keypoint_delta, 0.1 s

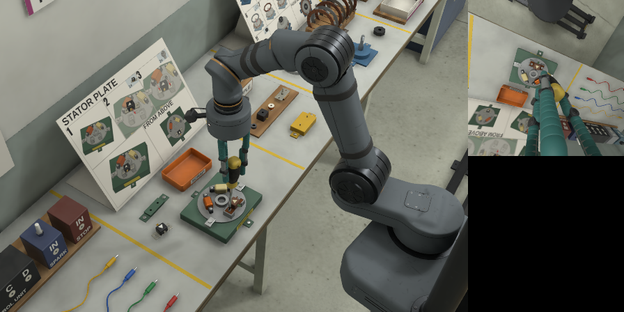R 0 1069 940, 3 100 -7, 52 -8 -85, 37. Base. Camera 1274, 0 73 68, 100 -1 0

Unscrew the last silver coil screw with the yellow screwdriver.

R494502499500499479512501533
